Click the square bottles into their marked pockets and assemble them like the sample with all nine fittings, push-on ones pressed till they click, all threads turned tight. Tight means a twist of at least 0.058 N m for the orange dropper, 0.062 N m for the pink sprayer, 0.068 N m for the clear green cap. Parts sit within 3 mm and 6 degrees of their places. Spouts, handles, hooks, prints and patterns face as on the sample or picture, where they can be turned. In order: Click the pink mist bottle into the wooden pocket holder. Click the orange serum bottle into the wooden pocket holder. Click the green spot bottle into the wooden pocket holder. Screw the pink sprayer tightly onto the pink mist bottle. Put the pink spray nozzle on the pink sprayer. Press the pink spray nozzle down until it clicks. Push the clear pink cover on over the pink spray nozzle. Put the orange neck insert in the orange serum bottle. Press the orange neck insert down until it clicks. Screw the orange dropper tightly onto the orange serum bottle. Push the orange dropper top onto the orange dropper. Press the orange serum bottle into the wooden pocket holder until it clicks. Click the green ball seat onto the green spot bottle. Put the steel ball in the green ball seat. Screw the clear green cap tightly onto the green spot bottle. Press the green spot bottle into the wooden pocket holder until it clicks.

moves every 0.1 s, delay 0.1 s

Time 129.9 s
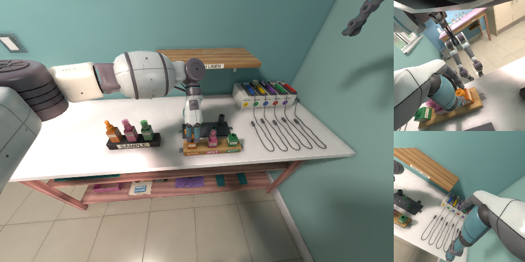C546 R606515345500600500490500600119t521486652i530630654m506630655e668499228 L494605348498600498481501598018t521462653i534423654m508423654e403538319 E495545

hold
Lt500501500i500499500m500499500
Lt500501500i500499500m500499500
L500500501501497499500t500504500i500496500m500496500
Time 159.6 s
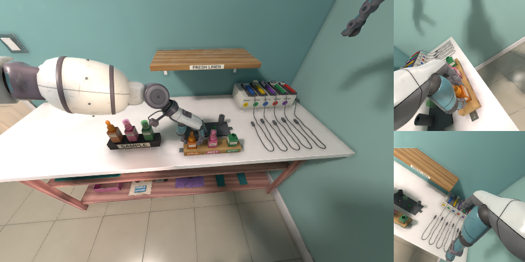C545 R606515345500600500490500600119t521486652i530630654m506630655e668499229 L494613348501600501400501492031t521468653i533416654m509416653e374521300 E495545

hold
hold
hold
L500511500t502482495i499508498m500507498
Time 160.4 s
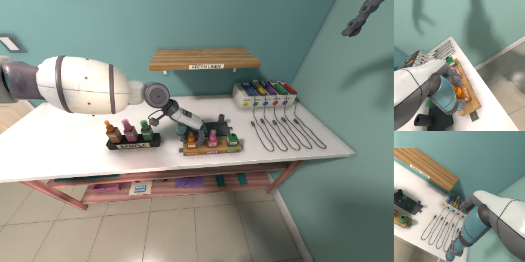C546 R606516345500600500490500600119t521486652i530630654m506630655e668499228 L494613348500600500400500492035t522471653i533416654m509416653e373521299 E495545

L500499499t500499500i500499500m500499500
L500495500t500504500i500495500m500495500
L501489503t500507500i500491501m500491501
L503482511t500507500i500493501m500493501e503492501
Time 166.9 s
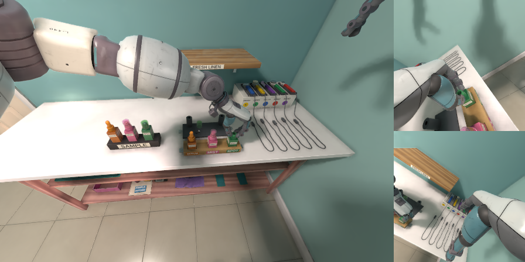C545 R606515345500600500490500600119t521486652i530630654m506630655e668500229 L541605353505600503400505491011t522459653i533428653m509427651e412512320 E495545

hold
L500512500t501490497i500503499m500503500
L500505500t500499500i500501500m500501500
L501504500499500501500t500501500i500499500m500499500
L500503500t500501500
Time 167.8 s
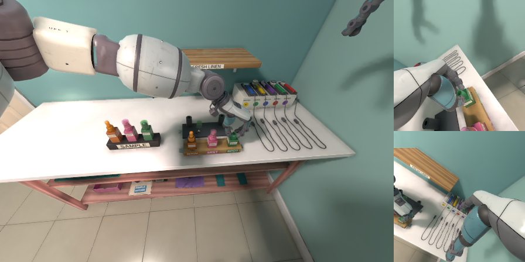C546 R606515345500600500490500600119t521486652i530630654m506630655e668499228 L541604352503600502400504491014t522461653i534426653m509427650e412512319 E495545

L490482509501504500500i499498500
L480483515501507501500m500501500
L468493523501509501500t500501500i500499500m500501500
L461505529501509501500i501498500m500499501e475529496
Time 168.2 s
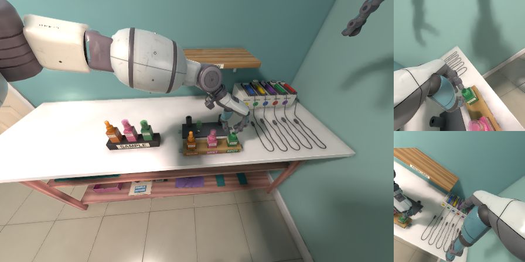C545 R606516345499600500490500600119t521486652i530630654m506630655e667499228 L537599355503600503400503496019t522463653i533423653m509423652e408513318 E495545

L458516531501508501500i501498501m500497502e478530496
L459521529501508501500i501498501m500496502e481530496
L461525527502508501500i500498501m500497502e484529496
L463528524502508501500t500501500e488528497
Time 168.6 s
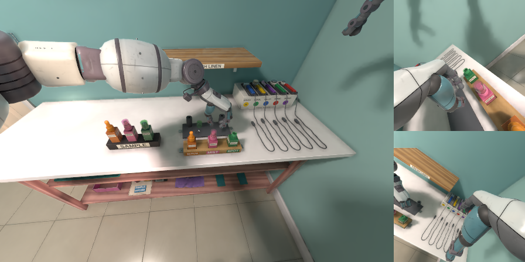C546 R606515344500600500490500600119t521486652i530630654m506630655e668499228 L521603366502600504400502509022t522463653i534421654m509422653e399525316 E495545

L467527521502508501500e492526498
L472526517501508501500e494523498
L481519512501507501500e499516500
L487514508501506501500e500511500
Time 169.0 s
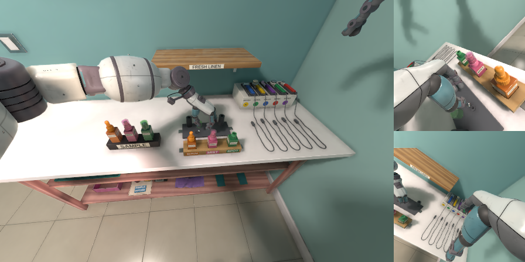C546 R606515345500600500490500600119t521486652i530630654m506630655e668499228 L507614375502600506402501520024t521464653i533420655m509420655e394536315 E495545

L493508504501504501500e500506500
L496505501e500503500
L499502500
hold
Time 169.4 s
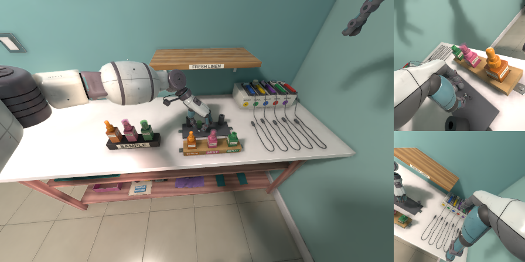C546 R606515344500600500490500600119t521486652i530630654m506630655e668499228 L503618377502600507403500526024t521464653i533420655m509420655e394540315 E495545

hold
hold
hold
L500504500t500498500i500502500m500502500
L500508500t500496499m500502499
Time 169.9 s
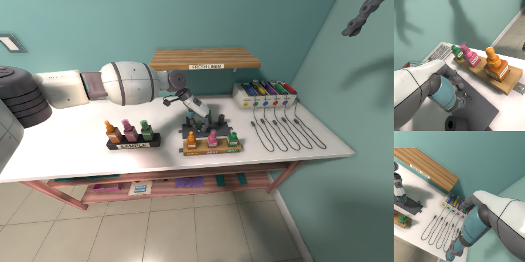C546 R606516345500600500490500600119t521486652i530630654m506630655e668499228 L503619377502600507403500526024t521464653i533420655m509420655e394540315 E495545

L500511500t500500501i500501500m500501500
L500511500t500499500i500501500m500501500
L500508500t501492499i500504499m500504499
L500505499t500499500i500501500m500501500
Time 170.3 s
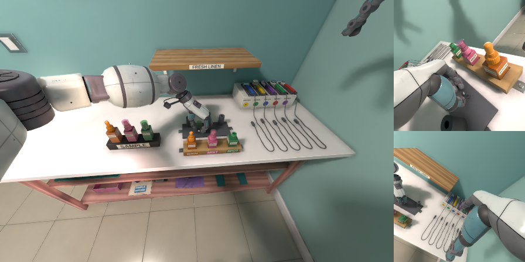C546 R606516345500600500490500600119t521486652i530630654m506630655e668499228 L503622378502600507403500526021t521463653i533422655m509421654e394542315 E495545

Li500499500m500499500
Lt499504501
hold
Li501497501
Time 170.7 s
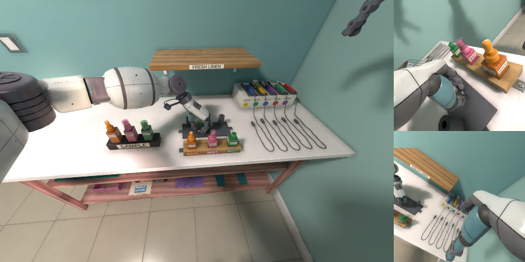C546 R606515345500600500490500600119t521486652i530630654m506630655e668499228 L503623377502600507403500526018t521461653i533423654m509422654e394543315 E495545

Lt500502500
Lt500497500i500501501m500503500
Lt500495500i500503500m500504500
Li500504500m500504500
Lt500496500i500505500m500504500
Lt500496500i500504500m500504500
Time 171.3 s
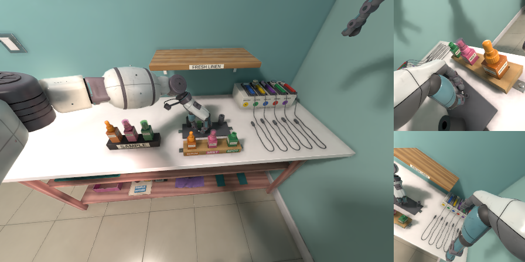C546 R606516345500600500490500600119t521486652i530630654m506630655e668499228 L503623377502600507403500526011t522457653i534426654m509425654e394543315 E495545

L499502501501501500500t500496500i500505500m500504500
Lt500501500i500501500m500505500
L499502500500500500500t500501500m500505500
Lm500505500
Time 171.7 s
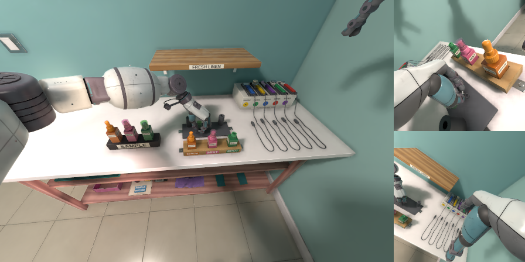C546 R606515345500600500490500600119t521486652i530630654m506630655e668499228 L503623378502600508404500527006t521456653i534428655m509431654e394543315 E495545

Lt500498500i500502500m500499500
Lt501494498i500504499m500500499
hold
L500499500i499504499e500495500
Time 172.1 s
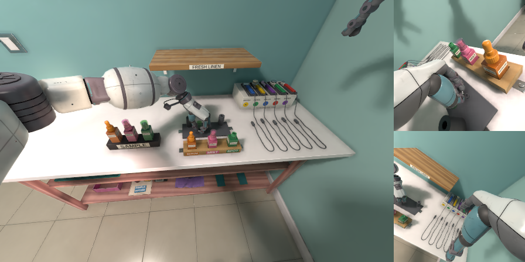C546 R606516345500600500490500600119t521486652i530630654m506630655e668499228 L503623377502600507403500526004t521455653i534429655m509433654e394543315 E495545

L502494498t501496499m500501500e500492500
L508486495e500488500
L515478489i499505498e502485501
L522471484e506481503
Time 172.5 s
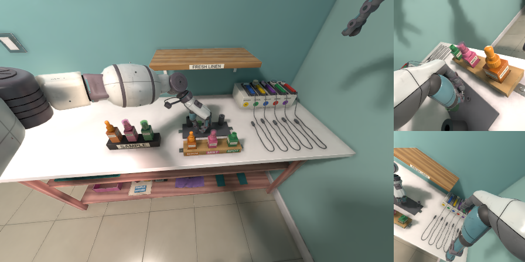C546 R606515345500600500490500600119t521486652i530630654m506630655e668499228 L505619376502600507403500526003t521454653i534429655m509434654e395540315 E495545

L529466480498501501500e512477505
L534466477e515477506
L538469476497500500500e518480507
L540473475497500500500e522481508
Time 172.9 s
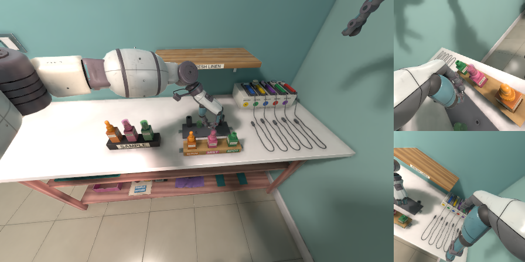C546 R606515345500600500490500600119t521486652i530630654m506630655e668499228 L517606368501600506404500527003t521454653i534429655m509434654e399532317 E495545

L541476475e526482509
L540482476498501501500e525486508
L537489479498501500500e526489508
L530497483498500500500e522496507
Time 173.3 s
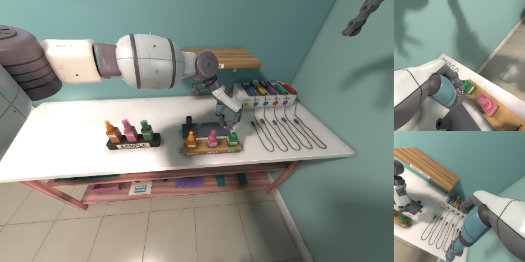C546 R606515345500600500490500600119t521486652i530630654m506630655e668499228 L533597358500600502404499527003t521454653i534429655m509434654e408524320 E495545

L522501488e516498505
L513505493499500500500e509502503
L506504497
hold
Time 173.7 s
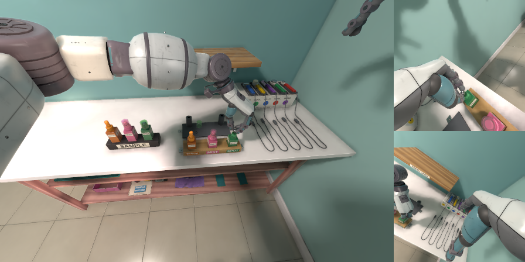C546 R606515344500600500490500600119t521486652i530630654m506630655e668499228 L542598353500600501404499527003t521454653i534429655m509434654e415522322 E495545

hold
L500501500
hold
hold
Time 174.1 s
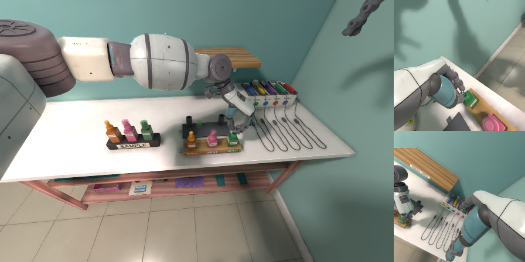C546 R606515345500600500490500600119t521486652i530630654m506630655e668499228 L542598353500600501404500527003t521454653i534429655m509434654e416523322 E495545

L500502500
L499503499
L499506499
L500506500
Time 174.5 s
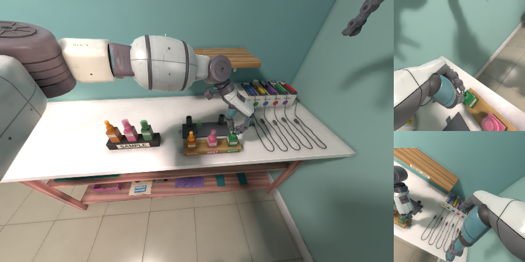C546 R606515345500600500490500600119t521486652i530630654m506630655e668499228 L542599353500600501404500527003t521454653i534429655m509434654e416523322 E495545

L500505500
L500502500
hold
hold
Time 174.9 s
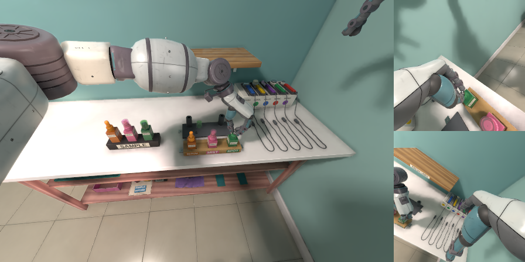C546 R606515345500600500490500600119t521486652i530630654m506630655e668499228 L542601353500600501404500527003t521454653i534429655m509434654e415525322 E495545

Lt502497500i499503499
Lt501499500i500501500
Lt500500499i500499500
Lt500500499m500499500
Lt500501500i500499500m500498500
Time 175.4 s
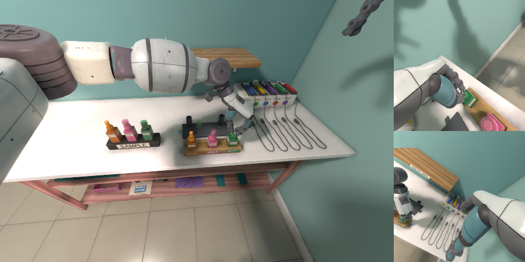C546 R606515345500600500490500600119t521486652i530630654m506630655e668499228 L542601353500600501404500527004t521455653i534428655m509434654e415525322 E495545

Lt500502500i500499500
Lt500504500i500497500m500496500
Lt500507500i500494499m500491500
Li500494500m500490501
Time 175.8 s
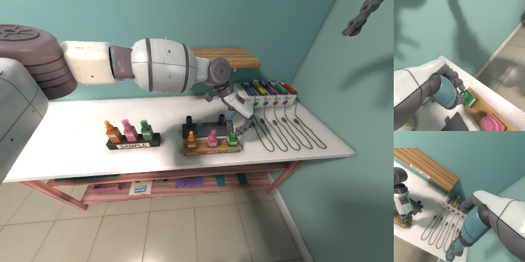C546 R606515345500600500490500600119t521486652i530630654m506630655e668499228 L542601353500600501404500527008t521457653i534427655m509431654e415525322 E495545

Lt501504501
hold
hold
Lm500499500
hold
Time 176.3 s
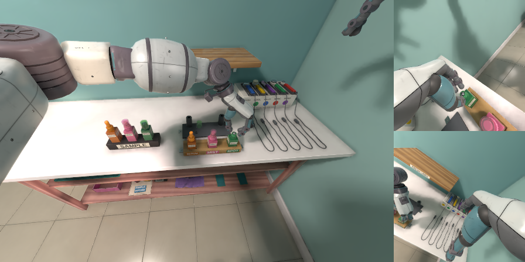C546 R606515345500600500490500600119t521486652i530630654m506630655e668499228 L542601353500600501404500527022t521463654i534421655m509421654e415525322 E495545

hold
L498494502t500502500i500498500m500497500
L495488505500499500500t500506500i500494500m500494500
L487486513500495499500m500494500e488491495
L478490521500489500500e483489493
L468498530500482500500e476488490
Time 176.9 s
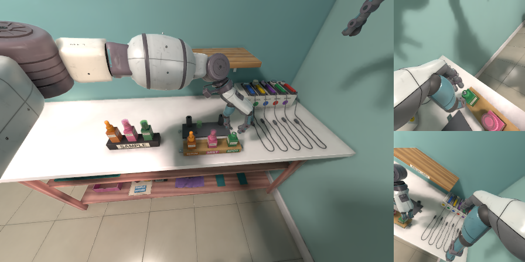C546 R606515345500600500490500600119t521486652i530630654m506630655e668499228 L539597355500600501403500525031t521468654i534416655m509416654e413523321 E495545

L463507535500477500500e473489488
L460514537500475500500e473488487
L459519536500475500500e476491488
L460522534501476500500e480490489
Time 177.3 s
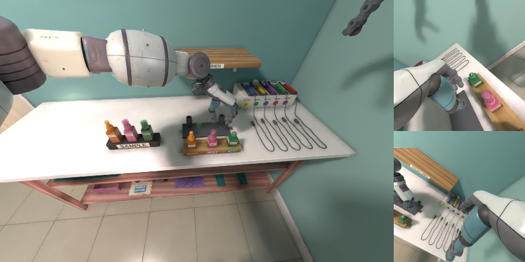C546 R606515344500600500490500600119t521486652i530630654m506630655e668499228 L525599368500600500400500496034t521469654i534415655m509414654e404518317 E495545

L462525532501476500500
L466522529501477500500
L472521523501479500500
L479517516501485500500
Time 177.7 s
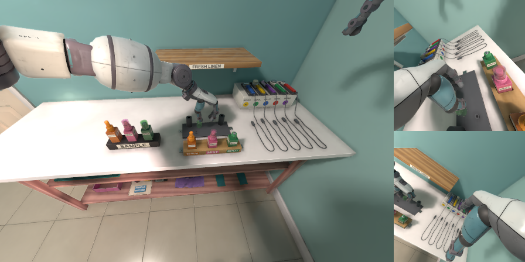C546 R606515344500600500490500600119t521486652i530630654m506630655e668499228 L510608381500600500407500463034t521469654i534415655m509414654e397515313 E495545

L486511511501492500500e501493499
L492507506
L497503503
L499503501
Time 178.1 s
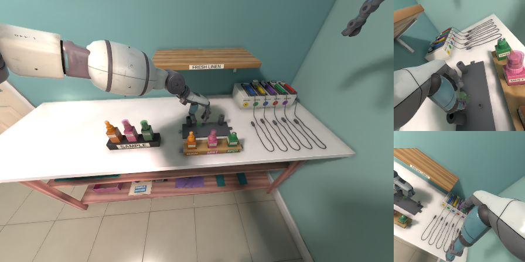C546 R606516345500600500490500600119t521486652i530630654m506630655e668499228 L503613387501600501413501450034t521469654i534415655m509414654e396513313 E495545

hold
L500500500
hold
hold
L500506500
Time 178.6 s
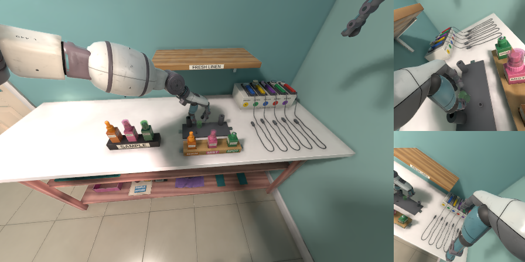C546 R606516345500600500490500600119t521486652i530630654m506630655e668499228 L503614387500600501413501450034t521469654i534415655m509414654e396513313 E495545

L500511500
L500516500
L500515500500500501500
L500512500
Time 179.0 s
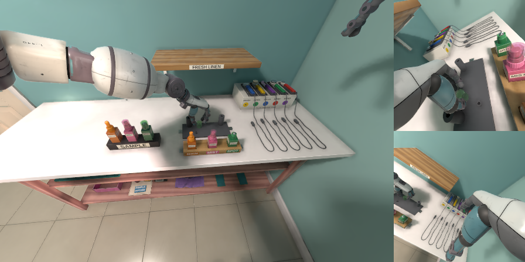C546 R606516345500600500490500600119t521486652i530630654m506630655e668499228 L503618387500600501413501450034t521469654i534415655m509414654e397516313 E495545

L500507500
hold
L500501499
hold
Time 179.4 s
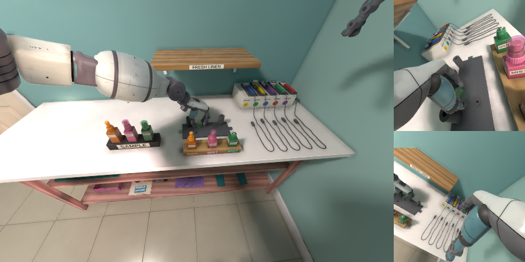C546 R606516345500600500490500600119t521486652i530630654m506630655e668499228 L503621387500600501413500450034t521469654i534415655m509414654e398517314 E495545

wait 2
Lt500494500i500505500m500504500
Lt500492500i500506500m500505500
Li500506500m500505500
Lt500494500i500507500m500505500
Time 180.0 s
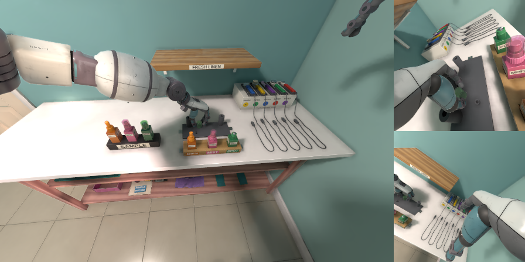C546 R606516345500600500490500600119t521486652i530630654m506630655e668499228 L503621387500600501413500450027t521465654i534419655m509417655e398517314 E495545

Lt500498499i499502499m500501499
Lt501494498i499503499m500502499
Lt501489496i499504498m500503498
Lt501487497i499506499m500504499
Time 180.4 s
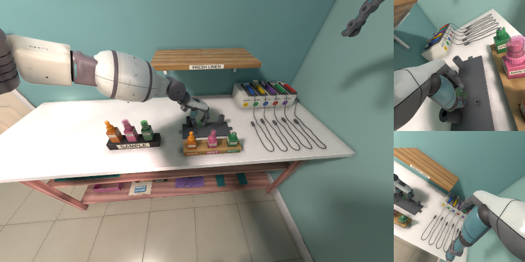C546 R606516345500600500490500600119t521486652i530630654m506630655e668499228 L503621387500600501413500450023t521464654i534421655m509419654e398517314 E495545

L501497499t501489497i499506498e500496499
L502492498e501493499
L507486494500501500500i499507498m499505498e501490498
L513480488500503500500e503486498
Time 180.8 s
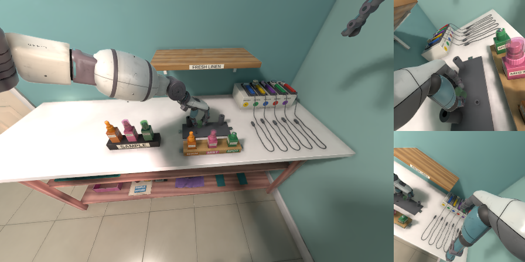C546 R606516345500600500490500600119t521486652i530630654m506630655e668499228 L503620386500600501413500451022t521462653i534420655m509419654e398516314 E495545

L519476482500503500500e506481498
L525471477500503500500e510472497
L528472473499503500500e512472497
L530472471500503500500
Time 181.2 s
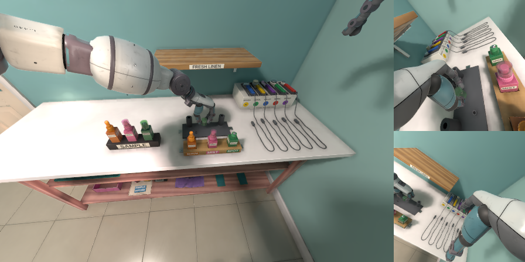C546 R606515345500600500490500600119t521486652i530630654m506630655e668499228 L510610380500600501411500454021t521462653i534421655m508420654e400508313 E495545

L531474470500503500500
L532477470500503500500
L533479470499503500500e522474498
L534482469499503500500
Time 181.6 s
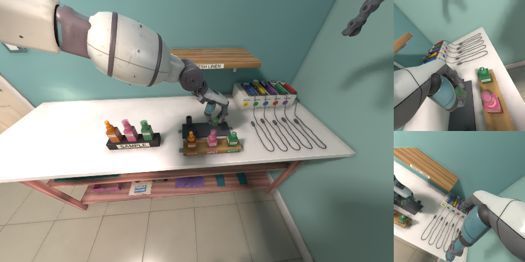C546 R606515345500600500490500600119t521486652i530630654m506630655e668499228 L523600368500600501409500457021t521462653i534421655m508420654e407496312 E495545

L533486470500503500500
L530491472500503500500
L523496479500503500500
L517501484499503500500e507506505
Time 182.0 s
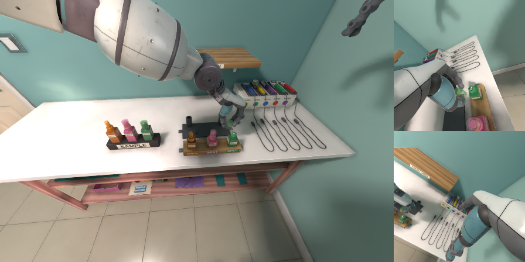C546 R606516345500600500490500600119t521486652i530630654m506630655e668499228 L536594356499600501408500461021t521462653i534421655m508420654e417487311 E495545

L510504491e499513506
L504504496499501499500
L501502500500501499500
hold
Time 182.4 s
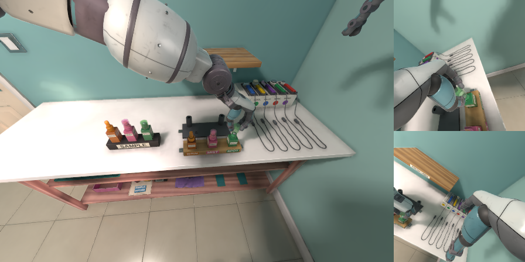C546 R606515344500600500490500600119t521486652i530630654m506630655e668499228 L541594351499600501407500464021t521462653i534421655m508420654e419489313 E495545

hold
hold
hold
L499502500500500499500
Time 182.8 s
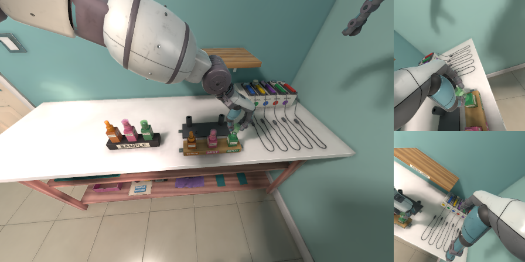C546 R606515344500600500490500600119t521486652i530630654m506630655e668499228 L541594351500600501407500465021t521462653i534421655m508420654e418490313 E495545

L498505500499500498500
L498507500499500498500
L499508500
L500508500
